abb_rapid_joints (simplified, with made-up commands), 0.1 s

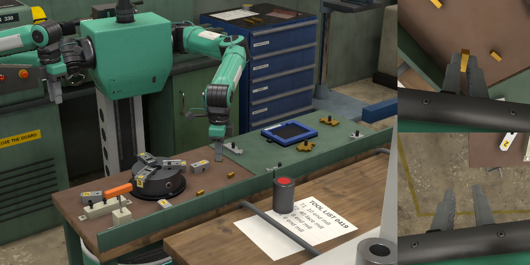R joints 131 67 -108 106 -70 104 -66, 502 -405 315, 0 0 -100, 97 25 1, 23. L joints 97 4 -104 47 -75 84 -87, 764 33 117, 0 0 -100, -79 61 0, 9. Torso joints 638. Camera 2175 -731 937, -82 40 -42, 45 89 -3
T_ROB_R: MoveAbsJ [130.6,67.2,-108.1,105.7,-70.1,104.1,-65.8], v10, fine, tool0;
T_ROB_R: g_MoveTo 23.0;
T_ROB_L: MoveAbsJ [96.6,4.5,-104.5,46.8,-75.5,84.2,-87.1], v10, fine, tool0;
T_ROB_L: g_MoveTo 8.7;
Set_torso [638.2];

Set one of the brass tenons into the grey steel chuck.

T_ROB_R: MoveAbsJ [130.5,67.1,-108.1,105.6,-70.1,104.1,-65.8], v10, fine, tool0;
T_ROB_L: MoveAbsJ [97.5,-0.4,-103.3,47.6,-75.3,85.3,-86.4], v400, fine, tool0;
T_ROB_L: g_MoveTo 0.0;
